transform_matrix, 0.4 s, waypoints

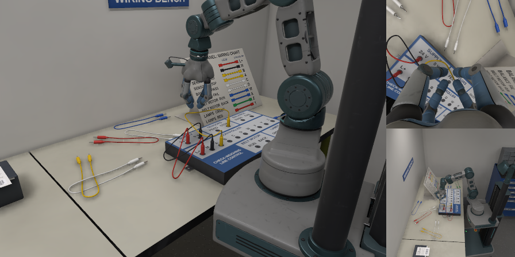R 471 -210 980, 14 -9 -99, -17 -98 7, 23, tips 0 -21 158, 21 0 157, 0 20 157, -21 0 157. Base. Camera -93 601 1317, 53 -75 -41, -82 -58 0
matrix: 0.976 -0.170 0.136 0.471 -0.159 -0.983 -0.090 -0.210 0.149 0.066 -0.987 0.980; gripper: 0.023; thumb: 0.000 -0.021 0.158; index: 0.021 0.000 0.157; middle: 0.000 0.020 0.157; ring: -0.021 0.000 0.157
base: 0.000 0.000 0.000

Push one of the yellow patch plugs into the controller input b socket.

matrix: 0.953 0.219 0.211 0.516 0.251 -0.958 -0.136 -0.141 0.172 0.183 -0.968 0.978; index: 0.020 0.000 0.157; ring: -0.020 0.000 0.157
